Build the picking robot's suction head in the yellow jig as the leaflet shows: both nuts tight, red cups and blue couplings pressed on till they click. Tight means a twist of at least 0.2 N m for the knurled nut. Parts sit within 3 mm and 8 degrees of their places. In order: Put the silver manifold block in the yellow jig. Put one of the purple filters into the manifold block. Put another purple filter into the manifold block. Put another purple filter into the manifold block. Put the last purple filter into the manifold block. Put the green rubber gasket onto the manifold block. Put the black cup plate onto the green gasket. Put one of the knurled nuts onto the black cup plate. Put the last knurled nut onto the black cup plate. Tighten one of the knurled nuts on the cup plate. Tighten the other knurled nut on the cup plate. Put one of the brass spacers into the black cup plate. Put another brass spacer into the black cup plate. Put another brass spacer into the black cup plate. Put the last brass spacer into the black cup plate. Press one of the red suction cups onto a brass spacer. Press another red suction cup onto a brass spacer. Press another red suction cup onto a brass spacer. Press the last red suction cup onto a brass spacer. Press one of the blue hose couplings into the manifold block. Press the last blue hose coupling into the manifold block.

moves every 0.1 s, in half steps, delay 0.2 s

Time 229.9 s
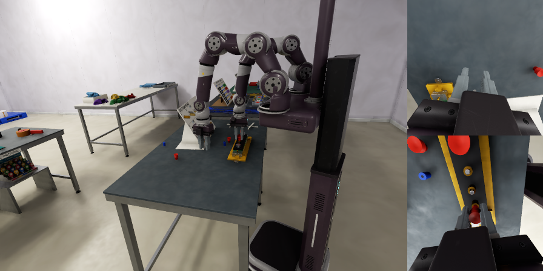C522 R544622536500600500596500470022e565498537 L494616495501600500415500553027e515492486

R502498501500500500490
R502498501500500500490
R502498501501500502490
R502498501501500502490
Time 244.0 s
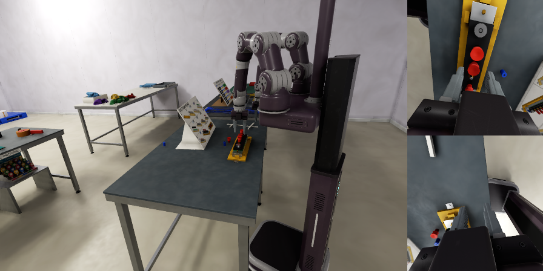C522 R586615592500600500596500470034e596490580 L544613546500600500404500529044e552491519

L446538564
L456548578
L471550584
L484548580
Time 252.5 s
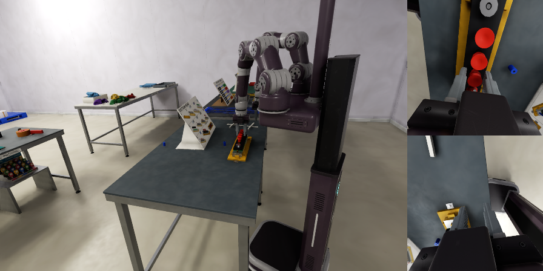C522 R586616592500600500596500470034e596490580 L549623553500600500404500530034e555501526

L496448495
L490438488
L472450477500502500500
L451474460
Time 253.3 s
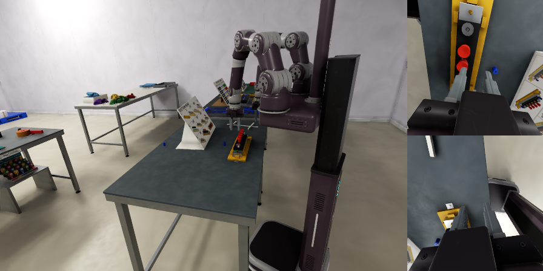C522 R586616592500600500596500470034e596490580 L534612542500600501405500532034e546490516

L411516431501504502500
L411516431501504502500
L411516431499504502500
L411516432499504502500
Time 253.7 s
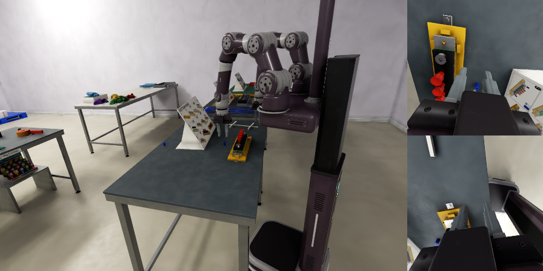C522 R586616592500600500596500470034e596490580 L515615528501600501406501535034e531493508

L411516431499504502500
L409518431499504502500
L411516432499504502500
L411516431499504502500
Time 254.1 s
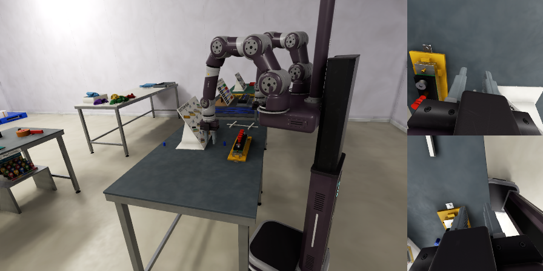C522 R586615592500600500596500470034e596490580 L497619515501600501407500537034e518497499

L411516431499504502500
L411516432498504501500
L410516435499504502500
L409516433499504502500
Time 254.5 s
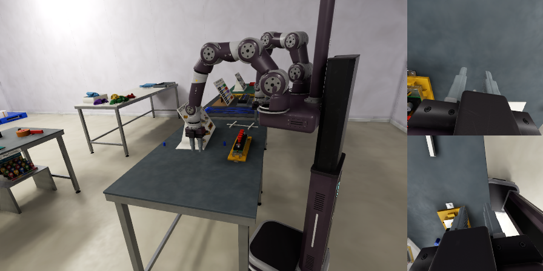C522 R586615592500600500596500470034e596490580 L478623501501600501408501540034e507503488

L411516432499504502500
L413516432499504502500
L413516432499504502500
L412514434499504502500
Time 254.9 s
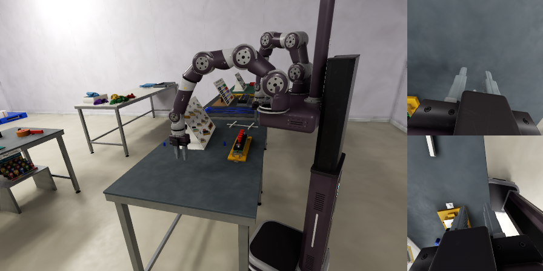C522 R586615592500600500596500470034e596490580 L459626487501600501410501543034e499512478

L418514441
L427512444499502502500
L448510459499502502500
L467506474
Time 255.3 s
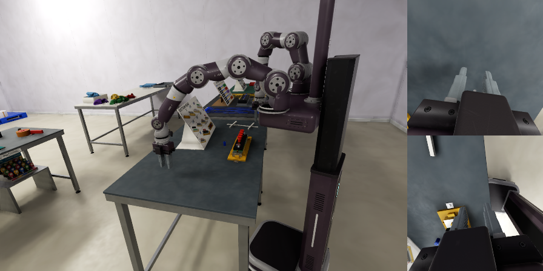C522 R586615592500600500596500470034e596490580 L442630474501600501410501544034e493525470

hold
hold
L500496500
L502496499500502500500
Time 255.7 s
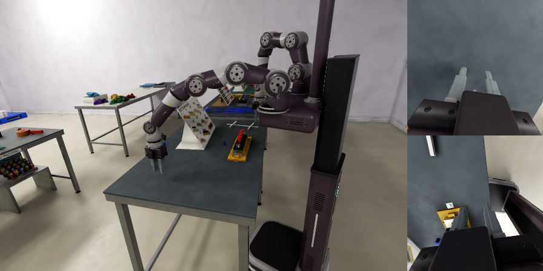C522 R586615592500600500596500470034e596490580 L437631471500600501411500545034e491530468

L502498499
hold
hold
hold
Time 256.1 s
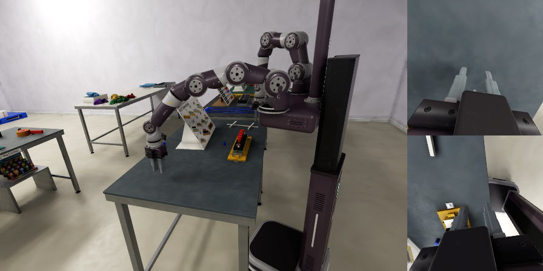C522 R586615592500600500596500470034e596490580 L437631471501600501411500546034e491530468

hold
hold
L505496503
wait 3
B501500499
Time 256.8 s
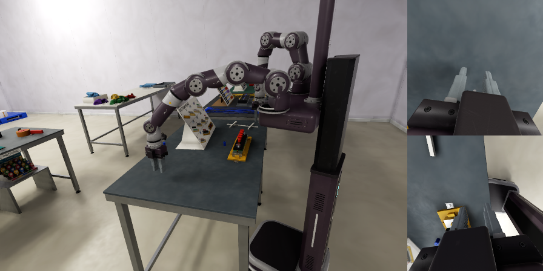C522 R586615592500600500596500470034e596490580 L437631471501600500411500546034e491529468

B507497492
B519493480
B532487465
B543482453
B551478444
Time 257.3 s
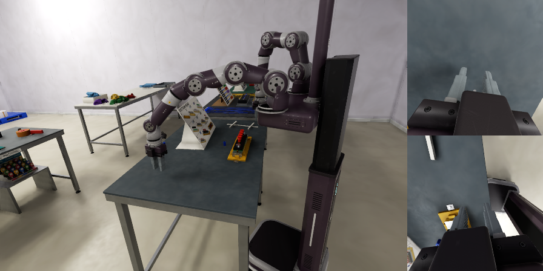C522 R588615596500600500594500467034e597490588 L434630481500600501413500549034e486529482

B555476439
B554476439
B552477442
B544481450
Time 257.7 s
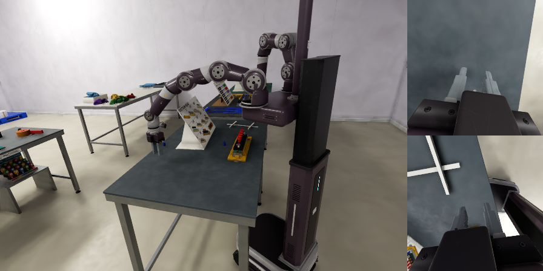C522 R593616621500600500587500452034e602490610 L424631533501600500422501563034e475529525

B534486462
B522491475
hold
hold
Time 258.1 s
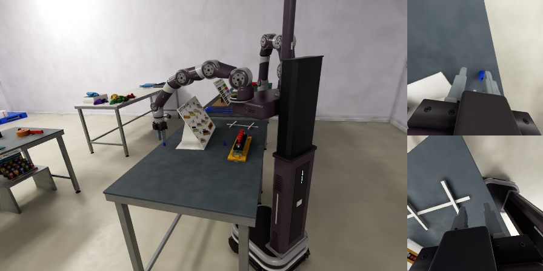C522 R602616639500600499580500440034e608490624 L422631575501600500431501573034e472529554

hold
hold
hold
hold
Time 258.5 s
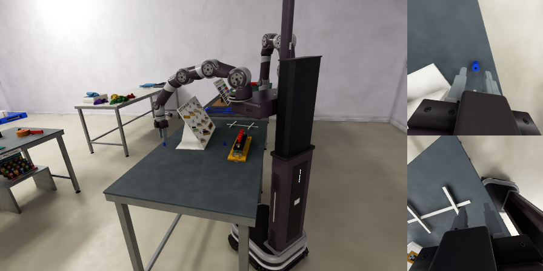C522 R603615638500600500580500440034e608490624 L422630576501600501432500573034e472529555

hold
hold
hold
hold
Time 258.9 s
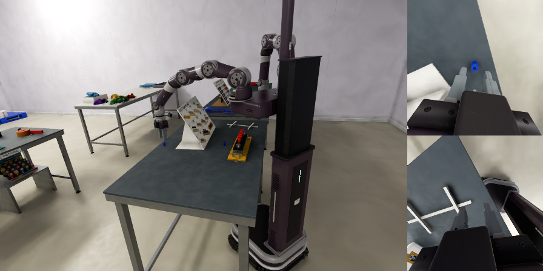C522 R603616639500600500580500440034e608490624 L422631577501600500432500573034e472529555

L502500499
L502508501
L502518499
L501534498
